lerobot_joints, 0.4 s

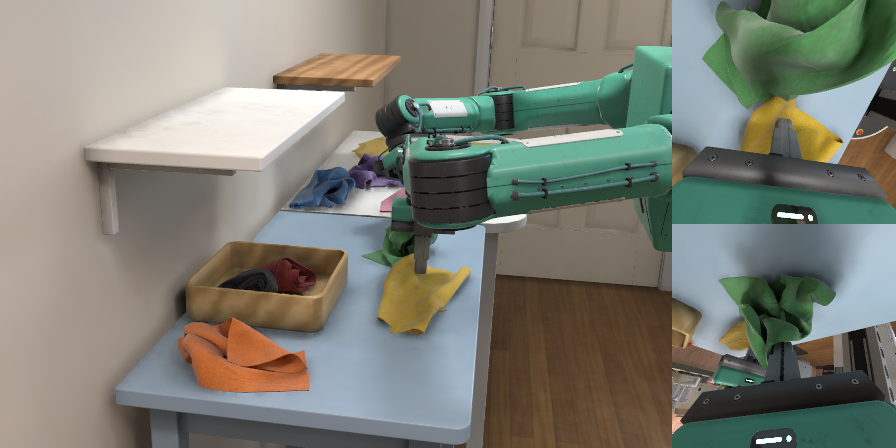R joints 73 39 -75 103 -67 76 -89, 510 -61 882, -33 56 -76, -59 -75 -29, 2. L joints 86 29 -96 111 83 -79 -2, 499 48 814, 1 -7 -100, -100 -9 -1, 0. Torso joints 536. Base. Camera 376 1408 1328, 19 -93 -31, -98 -21 1
{"right_j1.pos": 72.8, "right_j2.pos": 39.4, "right_j3.pos": -75.3, "right_j4.pos": 102.5, "right_j5.pos": -66.9, "right_j6.pos": 76.0, "right_j7.pos": -89.2, "right_grip.pos": 2, "left_j1.pos": 85.8, "left_j2.pos": 28.8, "left_j3.pos": -96.4, "left_j4.pos": 111.3, "left_j5.pos": 82.9, "left_j6.pos": -79.4, "left_j7.pos": -1.7, "left_grip.pos": 0, "t1.pos": 536.1, "forward.pos": 0.0, "left.pos": 0.0, "turn_left.pos": 0.0}

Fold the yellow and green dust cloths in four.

{"right_j1.pos": 72.9, "right_j2.pos": 39.4, "right_j3.pos": -75.0, "right_j4.pos": 102.0, "right_j5.pos": -66.3, "right_j6.pos": 76.7, "right_j7.pos": -89.8, "right_grip.pos": 0, "left_j1.pos": 85.3, "left_j2.pos": 28.6, "left_j3.pos": -97.1, "left_j4.pos": 110.8, "left_j5.pos": 82.4, "left_j6.pos": -79.6, "left_j7.pos": -1.7, "left_grip.pos": 0, "t1.pos": 535.7, "forward.pos": 0.0, "left.pos": 0.0, "turn_left.pos": 0.0}
